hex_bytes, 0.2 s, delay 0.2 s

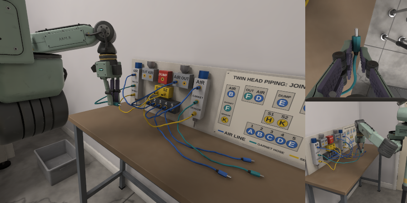R -145 178 555, 12 99 -6, -45 0 -90, 13. Base. Camera 353, 2 29 96, 100 -8 0

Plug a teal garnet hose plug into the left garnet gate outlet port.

78E68F69D85E7F8533FF1800800800
